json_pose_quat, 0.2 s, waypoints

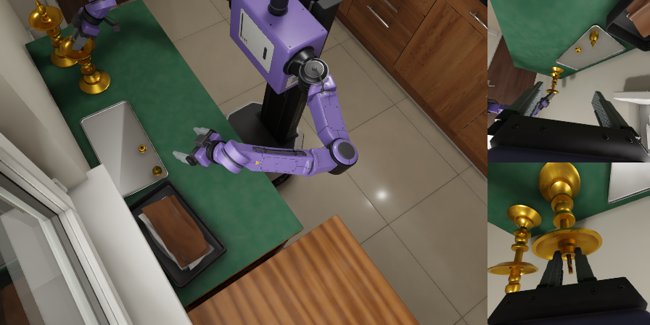R 659 -353 230, 62 -15 -77, 24 97 0, 26. L 534 215 259, 29 -76 -58, 93 36 0, 93. Base. Camera 752 721 1335, -28 -30 -91, -83 56 7
{"right": {"position": [0.659, -0.353, 0.230], "rotation": [0.340, 0.112, 0.933, -0.040], "gripper": 0.026}, "left": {"position": [0.534, 0.215, 0.259], "rotation": [0.378, 0.502, 0.733, -0.261], "gripper": 0.093}, "base": [0.000, 0.000, 0.000]}

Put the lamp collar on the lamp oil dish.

{"right": {"position": [0.659, -0.353, 0.229], "rotation": [0.339, 0.113, 0.933, -0.040], "gripper": 0.040}}
